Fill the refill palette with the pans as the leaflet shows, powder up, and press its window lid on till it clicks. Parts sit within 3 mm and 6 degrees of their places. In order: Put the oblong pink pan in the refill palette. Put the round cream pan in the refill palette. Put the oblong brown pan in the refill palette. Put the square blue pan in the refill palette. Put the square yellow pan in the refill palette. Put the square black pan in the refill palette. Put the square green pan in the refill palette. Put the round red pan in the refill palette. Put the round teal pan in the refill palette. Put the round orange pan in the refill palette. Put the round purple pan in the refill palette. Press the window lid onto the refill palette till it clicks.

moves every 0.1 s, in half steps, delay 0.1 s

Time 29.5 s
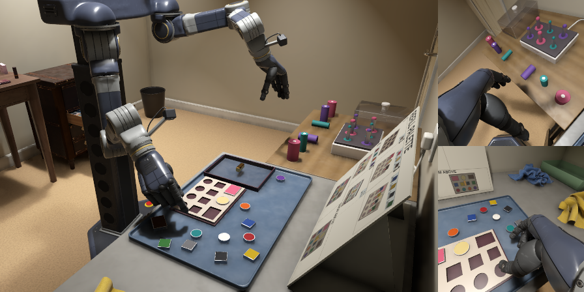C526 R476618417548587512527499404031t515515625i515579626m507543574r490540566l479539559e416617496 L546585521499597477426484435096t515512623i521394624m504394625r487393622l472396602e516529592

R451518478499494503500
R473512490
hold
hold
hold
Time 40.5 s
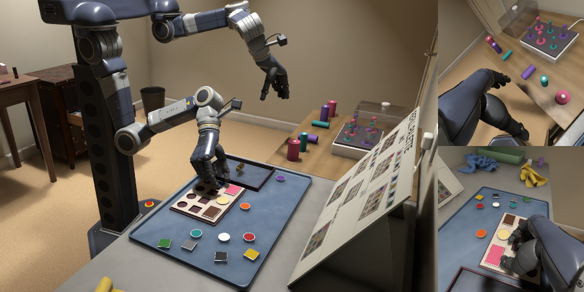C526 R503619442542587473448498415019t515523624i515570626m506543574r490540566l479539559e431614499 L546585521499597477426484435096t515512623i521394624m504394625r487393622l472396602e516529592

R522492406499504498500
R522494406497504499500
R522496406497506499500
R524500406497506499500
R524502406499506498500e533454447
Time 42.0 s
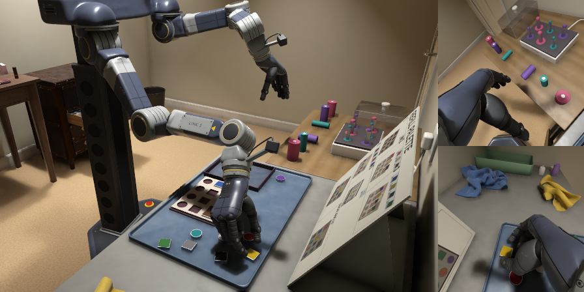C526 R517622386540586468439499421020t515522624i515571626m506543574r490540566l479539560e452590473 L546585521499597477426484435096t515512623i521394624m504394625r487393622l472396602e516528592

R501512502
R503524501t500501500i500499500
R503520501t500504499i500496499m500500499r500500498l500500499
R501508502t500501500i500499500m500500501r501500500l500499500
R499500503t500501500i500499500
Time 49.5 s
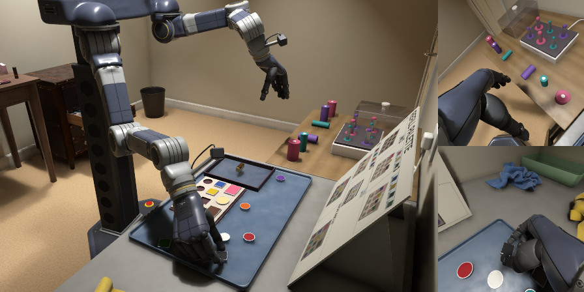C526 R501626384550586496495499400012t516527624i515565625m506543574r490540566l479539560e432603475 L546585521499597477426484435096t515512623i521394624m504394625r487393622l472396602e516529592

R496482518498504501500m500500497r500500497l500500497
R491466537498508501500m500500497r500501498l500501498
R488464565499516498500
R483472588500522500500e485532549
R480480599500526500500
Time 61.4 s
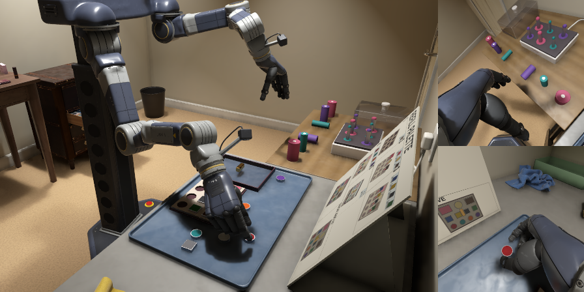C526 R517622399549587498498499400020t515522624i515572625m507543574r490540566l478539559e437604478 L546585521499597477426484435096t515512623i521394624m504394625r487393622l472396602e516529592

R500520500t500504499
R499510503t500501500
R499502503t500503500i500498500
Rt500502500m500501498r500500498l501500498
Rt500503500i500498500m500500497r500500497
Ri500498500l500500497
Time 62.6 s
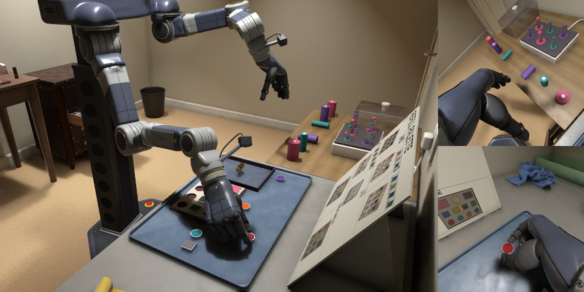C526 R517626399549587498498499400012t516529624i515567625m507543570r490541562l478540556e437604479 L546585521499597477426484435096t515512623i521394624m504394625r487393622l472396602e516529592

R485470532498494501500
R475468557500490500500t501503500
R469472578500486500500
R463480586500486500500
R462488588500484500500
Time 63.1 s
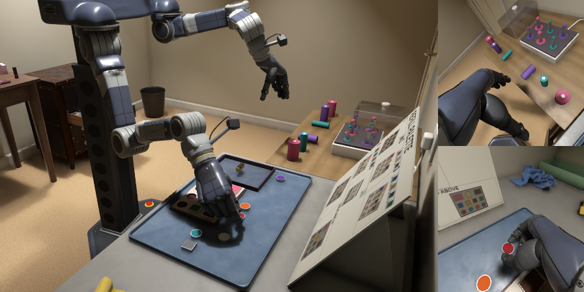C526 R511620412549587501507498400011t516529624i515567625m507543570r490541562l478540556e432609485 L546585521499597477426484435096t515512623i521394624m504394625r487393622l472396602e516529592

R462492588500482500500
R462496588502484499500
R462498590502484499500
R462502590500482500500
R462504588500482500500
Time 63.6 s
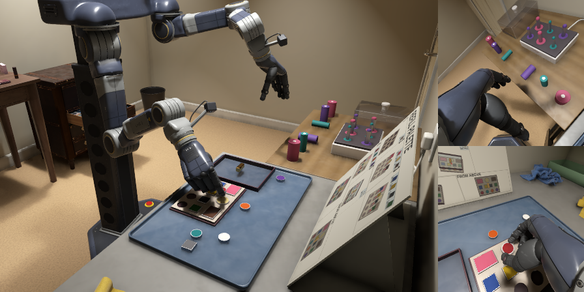C526 R500618436549587509521498402011t516529624i515567625m507543570r490541562l478540556e420617499 L546585521499597477426484435096t515512623i521394624m504394625r487393622l472396602e516529592

R463508586502484499500
R471514571503488501500
R479518551501490502500
R488512527500494500500
hold
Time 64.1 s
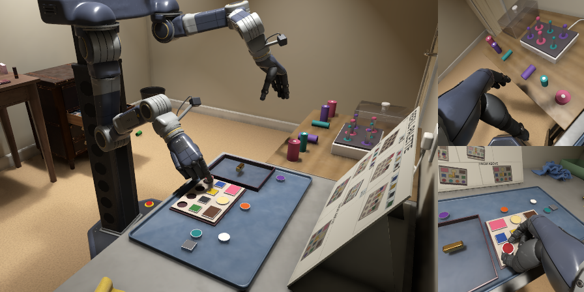C526 R492622455547587514533498405011t516529624i515567625m507543570r490541562l478540556e408619514 L546585521499597477426484435096t515512623i521394624m504394625r487393622l472396602e516529592

hold
hold
hold
hold
R497502503
R494504502
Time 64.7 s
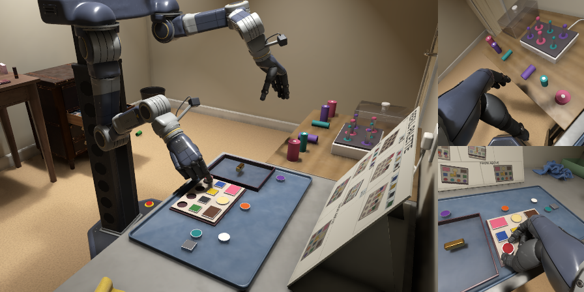C526 R492622455547587515533498406011t516529624i515567625m507543570r490541562l478540556e407619515 L546585521499597477426484435096t515512623i521394624m504394625r487393622l472396602e516529592

R496504501
R498502501t500502499i500498500
Rt500501500i500499500
Rt500499500i500501500
Rt500498500i500502500
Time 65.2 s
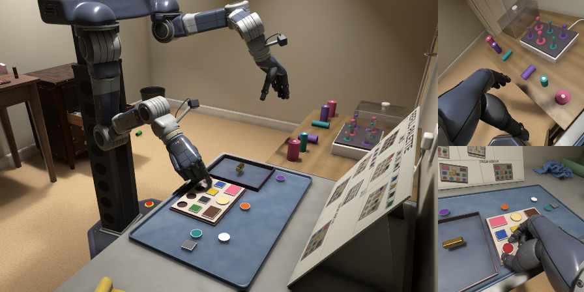C526 R492623455547587515533498406011t516529624i515567625m507543570r490541562l478540556e406619516 L546585521499597477426484435096t515512623i521394624m504394625r487393622l472396602e516529592

hold
Ri500501500
Rt500497500i500499500m500500502r500500502l500500501
Ri500499500l500499503
R497496499l501499503
R496484482500498500500i500501500m499500502r500500502
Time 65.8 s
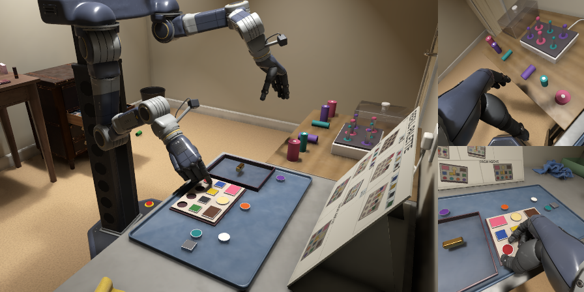C526 R492623455547587515533498406015t515525624i515568625m507543571r490541563l478540557e406619516 L546585521499597477426484435096t515512623i521394624m504394625r487393622l472396602e516529592

R495472460500496500500t500497500i500503500m499500502l500500501
R493472433500494500500m500500502l500500501
R492480412500492500500r500499501
R489488404498490501500
R489492404498490501500e528484425
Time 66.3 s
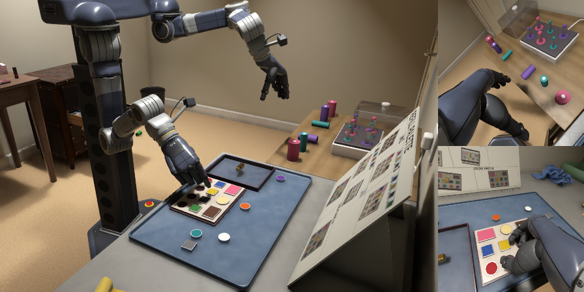C526 R491618441546587517537499407020t515522624i515571625m506543573r491541565l479539559e414619505 L546585521499597477426484435096t515512623i521394624m504394625r487393622l472396602e516529592

R489498404501492502500
R489502404498492501500
R490504406498492501500
R491508408498492501500
R492514425498494501500
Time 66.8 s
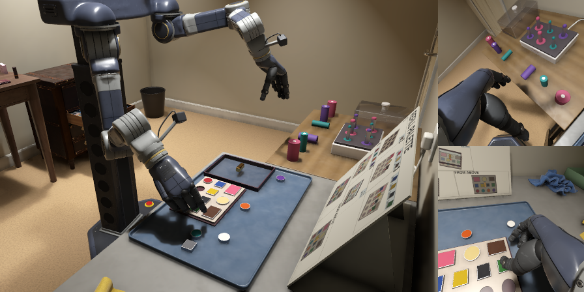C526 R488618414543588521545499411020t515522624i515571625m507543574r491540566l479539559e421613486 L546585521499597477426484435096t515512623i521394624m504394625r487393622l472396602e516529592

R493518446498496501500
R496512474
R498502494
hold
hold
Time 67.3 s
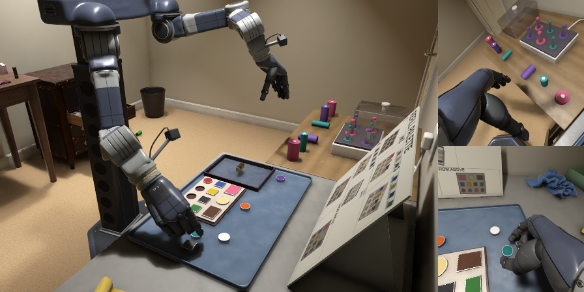C526 R487622401542588522549499413020t515522624i515571625m507543574r491540566l479539559e423608477 L546585520499597477426484435096t515512623i521394624m504394625r487393622l472396602e516529592

hold
hold
R501498504
hold
hold
hold
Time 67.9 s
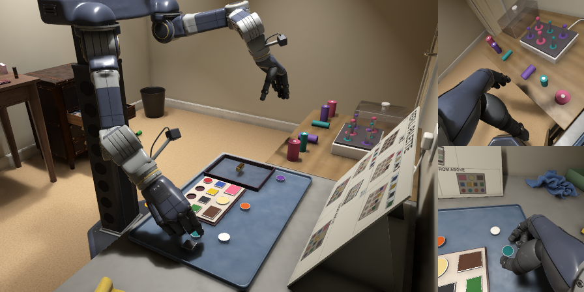C526 R487622401542588522549499413020t515522624i515571625m507543574r491540566l479539559e423608478 L546585521499597477426484435096t515512623i521394624m504394625r487393622l472396602e516529592

R500510500
R500522500t500502500i500498500
R500520500t500504500r499500499l500500499
R499510503t500502500r499500500l500500501
R499504503t500504500i500498500l500500499
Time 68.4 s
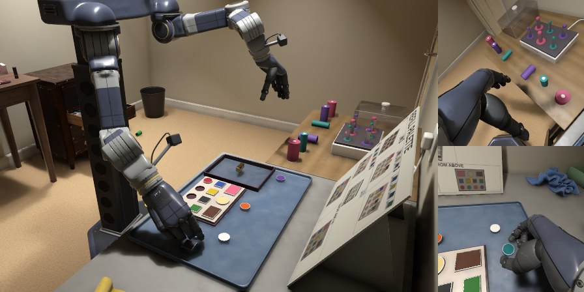C526 R487625401542588522549499413018t515524624i515570625m507543574r490540566l479539559e423609478 L546585520499597477426484435096t515512623i521394624m504394625r487393622l472396602e516529592

Rt500499500i499500500r500500501l500500501
Rt499499500
Rt499503500i499497500
Rt499504500i500496500
Ri500496500
Rt499505500i500495500
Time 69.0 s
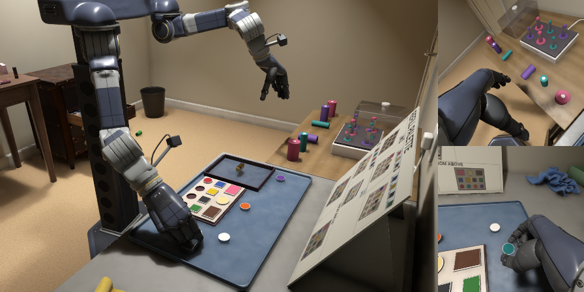C526 R487626401542588522549499413013t516527624i515567625m507543574r490540566l478539560e423609479 L546585521499597477426484435096t515512623i521394624m504394625r487393622l472396602e516529592

Rt499501500i500499500
Rt500503499i501497499m500500499r500500498l501500498
R499498504m500500498r500500497
R499484515499504498500t500505499i501495499m500500497l501500497
R499468530499506498500r500501498
R497466556500512500500m500500498r500501498l500501498
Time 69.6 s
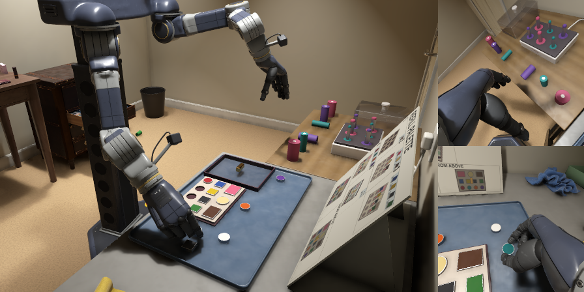C526 R487624403543588521547498412011t516528624i515565625m507543571r490540564l479539557e422609480 L546585520499597477426484435096t515512623i521394624m504394625r487393622l472396602e516529592

R497472579500516500500
R499480591500518500500
R499486593500520500500
R497494594500520500500
R497500594502520499500
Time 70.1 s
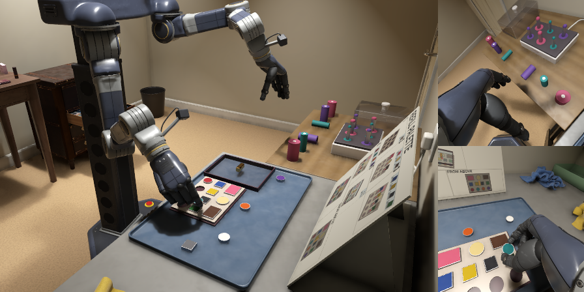C526 R487618424546588513532498405011t516528625i515565625m507543570r490541562l479540556e419616495 L546585521499597477426484435096t515512623i521394624m504394625r487393622l472396602e516529592

R499504591502518499500
R500508582500516500500
R500514563500512500500
R499516540500508500500
R498510520
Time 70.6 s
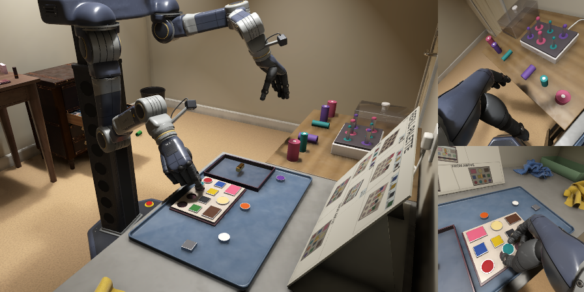C526 R487621445548588506517498401011t516528625i515565625m507543570r490541562l479540556e410619512 L546585521499597477426484435096t515512623i521394624m504394625r487393622l472396602e516529592

hold
R501500502
hold
R499498503
hold
R498500501
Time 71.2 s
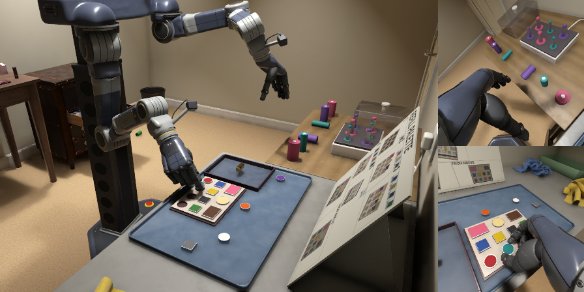C526 R487622446548588506516498401011t516528625i515565625m507543570r490541562l479540556e408619514 L546585521499597477426484435096t515512623i521394624m504394625r487393622l472396602e516529592

R500504500
R500506500
R501504502
Rt501502500i500498500
Rt500499500i500499500
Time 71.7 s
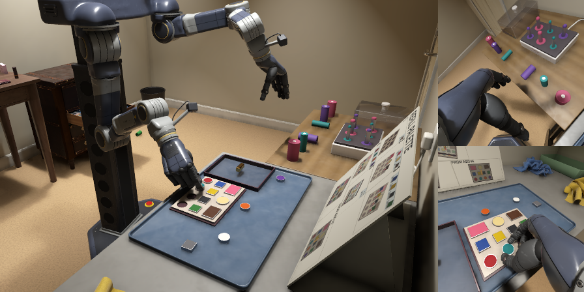C526 R487623446548588506516498401011t516528625i515565625m507543570r490541562l479540556e408619515 L546585521499597477426484435096t515512623i521394624m504394625r487393622l472396602e516529592

Rt500498500i500501500
Rt500497500i500503500
hold
Rm500500501r500500501l500500501
Rt500499500m500500502r500500502l500500502
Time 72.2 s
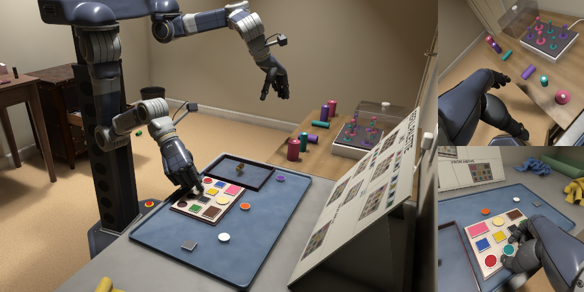C526 R487623446548588506516498401016t516525625i515568626m507543570r490541562l479540556e408619515 L546585521499597477426484435096t515512623i521394624m504394625r487393622l472396602e516529592

hold
Rt499500500m499500502r500500502
Rm499500502r500500502l500500501
hold
Rm500501502l500499501
Rr500499501
hold
Rl501500501
R498500501
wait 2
R515482489
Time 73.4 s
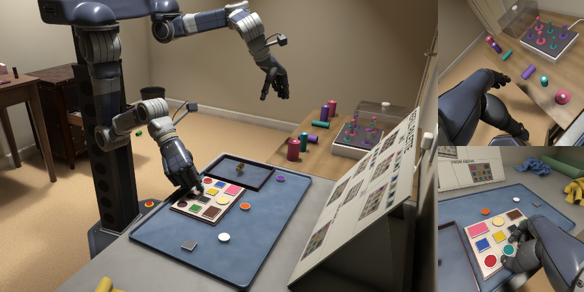C526 R487623446548588506516498401017t515525625i515569626m506544574r490540566l479539560e408619515 L546585521499597477426484435096t515512623i521394624m504394625r487393622l472396602e516529592

R536466475t500498500i500502500
R561468463
R579482453
R586494446500502500500e560478426
R584504447
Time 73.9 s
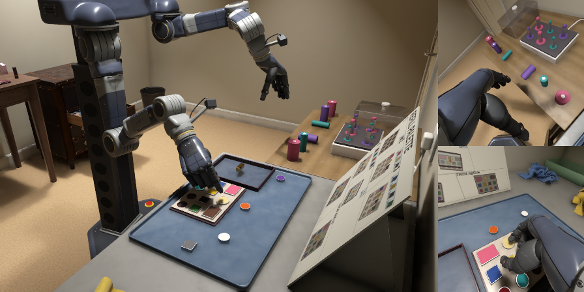C526 R502618436547588506516498401019t515523625i516571626m506544574r490540566l479539560e419618501 L546585521499597477426484435096t515512623i521394624m504394625r487393622l472396602e516529592

R568516457
R549522471
R525514486499500498500
hold
R498498501
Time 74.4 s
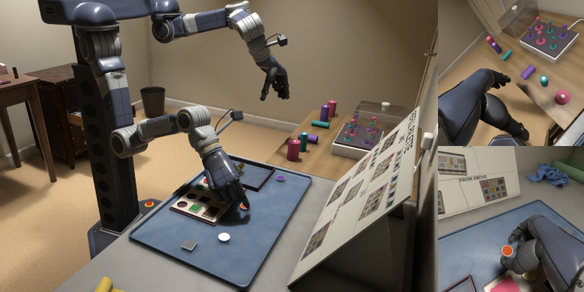C526 R516622428548588507516499401020t515523625i516571626m506544574r490540566l479539560e429613491 L546585521499597477426484435096t515512623i521394624m504394625r487393622l472396602e516529592

hold
R499502503
R498512501
R500522500t500501500i500499500
R498520501
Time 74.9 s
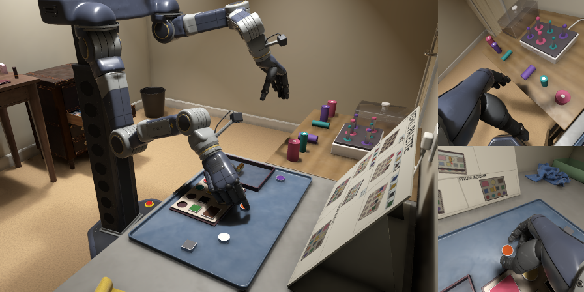C526 R516624427548588506516499401020t515523625i516571626m506544574r490540566l479539560e428613491 L546585521499597477426484435096t515512623i521394624m504394625r487393622l472396602e516529592

R499512503
hold
hold
Rt499505500i499495500
Rt499506500i499494500
Ri500494500
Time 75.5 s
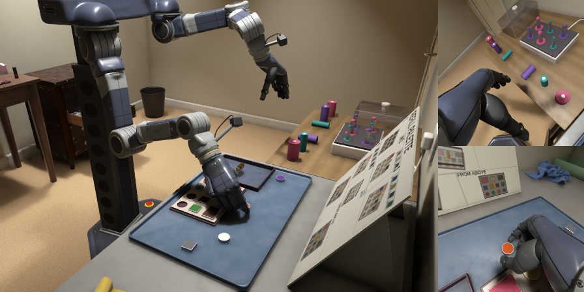C526 R516626427548588506516499401018t516524625i515569626m506544574r490540566l479539560e428613492 L546585521499597477426484435096t515512623i521394624m504394625r487393622l472396602e516529592

Rt499507499i500493499
Rt500504499i501495499
Rt500505498i501495498m500500498r500501498l500500498
R496498501m500500497r500500497
R489484504t499505499i500496499l500500497
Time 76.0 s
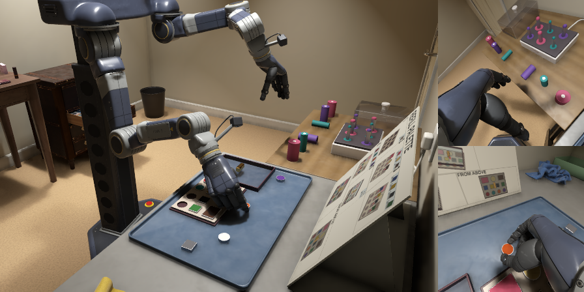C526 R516626427548588506516499401012t516527625i515564626m506544574r490540566l479540559e428613492 L546585521499597477426484435096t515512623i521394624m504394625r487393622l472396602e516529592

R475468508m500500497r500500497
R450464514
R429470521
R418480525
R414490526
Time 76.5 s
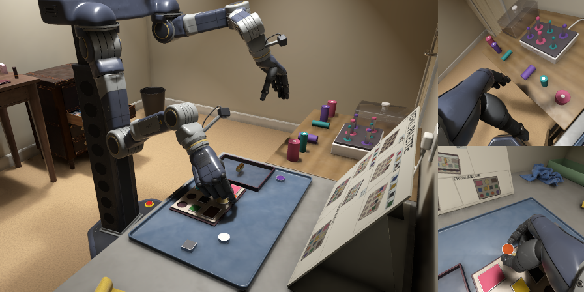C526 R506620430548587506515498401012t515527625i515564626m506544570r490540562l479540557e423615495 L546585521499597477426484435096t515512623i521394624m504394625r487393622l472396602e516529592

R414500526
R418506525
R433514520
R452518514t501505499m500499499r500501499l500500499
R475512508
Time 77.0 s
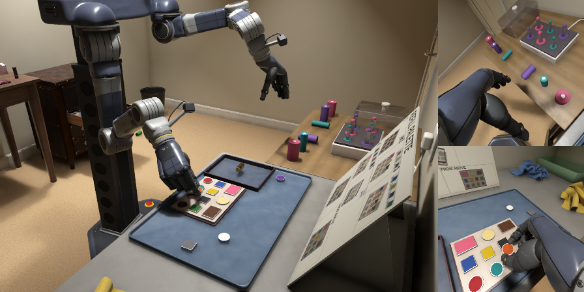C526 R484620436548587506516498401012t515527625i515564626m506544570r490540562l479540556e412619509 L546585521499597477426484435096t515512623i521394624m504394625r487393622l472396602e516529592

R493504504
hold
hold
R500502500
R499506498
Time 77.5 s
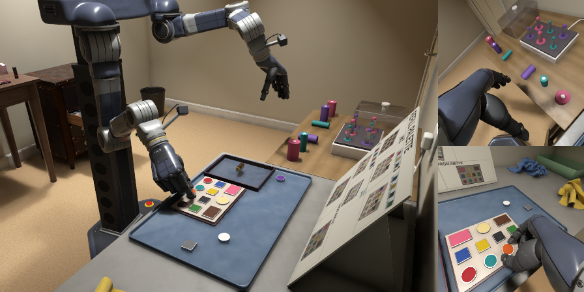C526 R482622437548588506516498401012t515527625i515565626m506543569r490541561l478540556e410619512 L546585521499597477426484435096t515512623i521394624m504394625r487393622l472396602e516529592

R499506498
Rt501504499i500497499
Rt500501500i500499500
Rt500499500i500501500
Rt500497500i500502500
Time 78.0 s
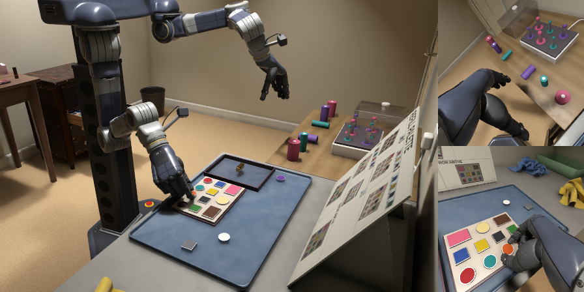C526 R482623436548588506516498401012t516527625i515565626m506543569r490541561l478540556e410619512 L546585521499597477426484435096t515512623i521394624m504394625r487393622l472396602e516529592

Rt500496500i500503500
Ri500503500
Rt500497500
hold
hold
hold
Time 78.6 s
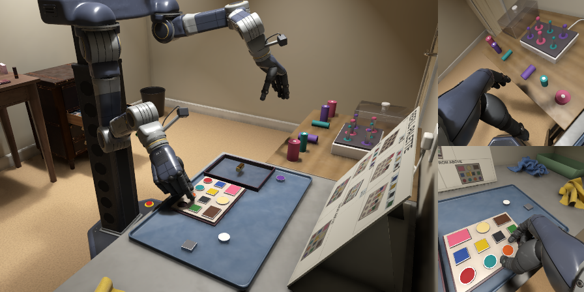C526 R482623436548588506516498401018t516523625i515569626m506543569r490541561l478540556e410619512 L546585521499597477426484435096t515512623i521394624m504394625r487393622l472396602e516529592

R520486510
R544472519t500497500i500503500m500500501r500500501l500500501
R568472528t499499500m500500502r500500502l500500502
R583480536r500499503
R591486539m500500502r500499503l500500502
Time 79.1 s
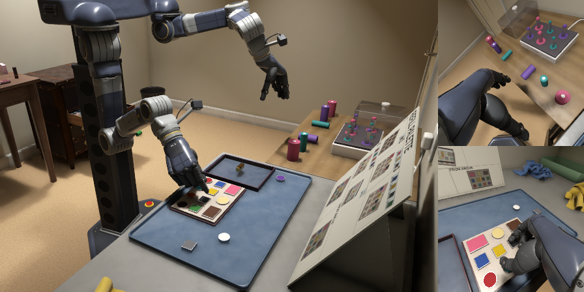C526 R493619441548588506516498401021t515521625i515571626m506543570r490541562l478540557e413619507 L546585521499597477426484435096t515512623i521394624m504394625r487393622l472396602e516529592

R592492541t500501500m500500502r500500502
R591496539m500500502r500500502l501500501
R593498539m500500502l501500501e548484465
R593500539m500500502
R590502538
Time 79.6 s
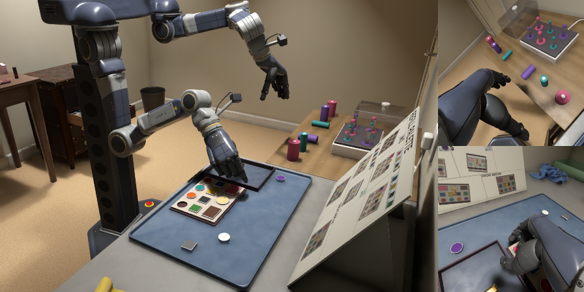C526 R519618451548588506516498401021t515522625i515572626m506543573r490540566l479539559e425616498 L546585521499597477426484435096t515512623i521394624m504394625r487393622l472396602e516529592

R591504539
R588508538
R573514531499500498500
R552516525
R526510515
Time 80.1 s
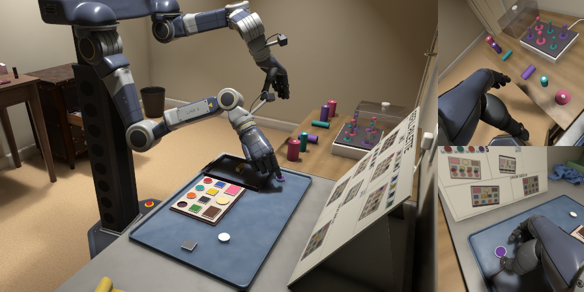C526 R542621461548588506516498401020t515522625i515572626m506543574r490540566l479539559e440609494 L546585521499597477426484435096t515512623i521394624m504394625r487393622l472396602e516529592

hold
R498498501
hold
R498502501
R498512501
R497522499t500502499i500497499
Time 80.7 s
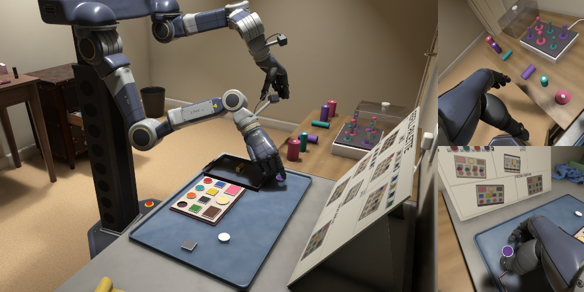C526 R544622462548587506516498401020t515522625i515572626m506543574r490540566l479539559e442608494 L546585521499597477426484435096t515512623i521394624m504394625r487393622l472396602e516529592

R497520499t500502500
R498512501i500498500
hold
hold
Rt499504500i500496500
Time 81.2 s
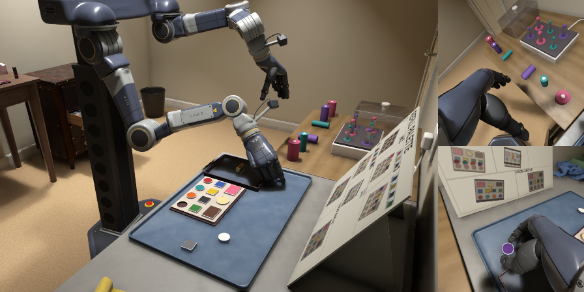C526 R544626462548587506516498401017t516524625i515570626m506543574r490540566l479539559e441609495 L546585521499597477426484435096t515512623i521394624m504394625r487393622l472396602e516529592

Rt499505500i500494500
Ri500494500
R500502500500500500500t499506500i500494500
Rt499503499i500497499
R498502501t500504499i501495499m500500498r500500499l500500499
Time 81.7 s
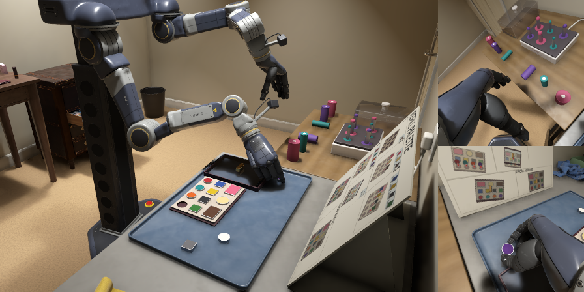C526 R544626462549587507516499401012t516527625i515565626m507543574r490540566l479539559e441609495 L546585521499597477426484435096t515512623i521394624m504394625r487393622l472396602e516529592

R496498499m500500497r500500497l500500498
R485482494i500496499
R468464487500502500500m500500497l500500498
R443460475500504500500r500501498
R420466463500506500500
R410474458500508500500
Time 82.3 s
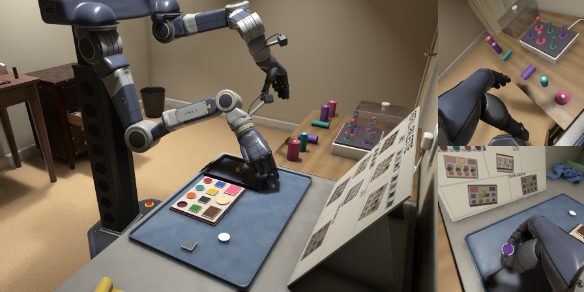C526 R538620458548587506514499401012t516527625i515564626m507543570r490540563l479540557e438611495 L546585521499597477426484435096t515512623i521394624m504394625r487393622l472396602e516529592

R410482458500506500500
R410488456500506500500
R408492457500506500500
R408496457500508500500
R408500459500508500500
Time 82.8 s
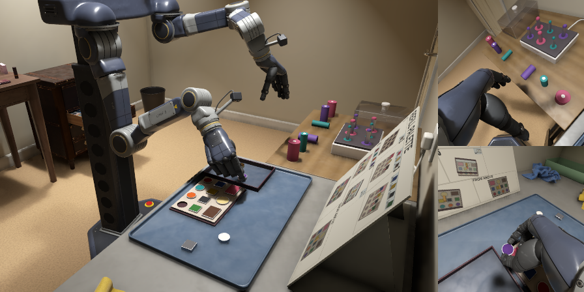C526 R513616446549587503508499400012t516527625i515564626m507543570r490541562l479540556e425616498 L546585521499597477426484435096t515512623i521394624m504394625r487393622l472396602e516529592

R408502459500506500500
R410504458500506500500
R410510458498508501500
R413516459498506501500
R429522469500504500500
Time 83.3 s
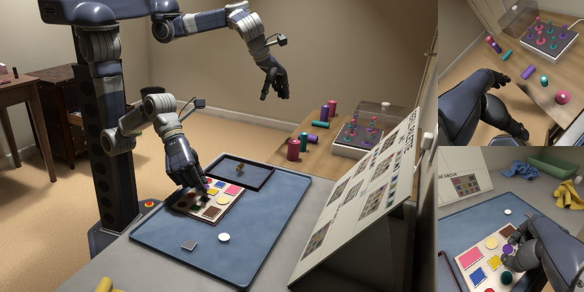C526 R488617433549587499501498400012t516527625i515564626m507543570r490541562l479540556e415619505 L546585521499597477426484435096t515512623i521394624m504394625r487393622l472396602e516529592

R449526479500504500500
R473518490
R491506497
hold
hold
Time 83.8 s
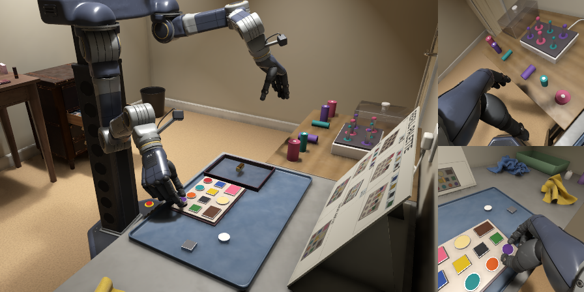C526 R476622428549587498499498400012t516527625i515564626m507543570r490541562l479540556e411619510 L546585521499597477426484435096t515512623i521394624m504394625r487393622l472396602e516529592

R500500500
R499504498
hold
R498502501t500503499i501498499
Rt500501500i500499500
Rt500499500i500501500
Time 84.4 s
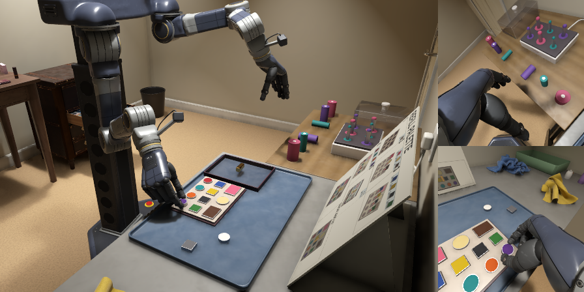C526 R476623427549587498499498400012t516527625i515564626m507543570r490541562l479540556e411619510 L546585521499597477426484435096t515512623i521394624m504394625r487393622l472396602e516529592

Rt500498500i499502500
Rt500496500i500503500
Rt500496500i500503500
hold
Rt500497500
